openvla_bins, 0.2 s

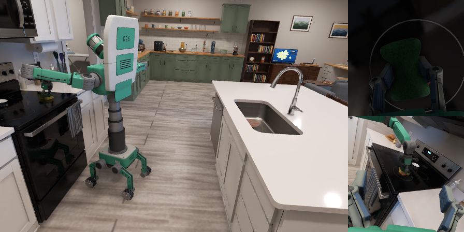R -802 -491 2055, -59 36 -73, -78 -49 39, 116. L -1159 -179 1820, -37 81 45, 32 -35 88, 42. Base. Camera 624, 4 -92 -39

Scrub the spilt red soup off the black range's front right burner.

128 128 128 128 128 128 255 142 119 150 128 128 128 90 128 128 128
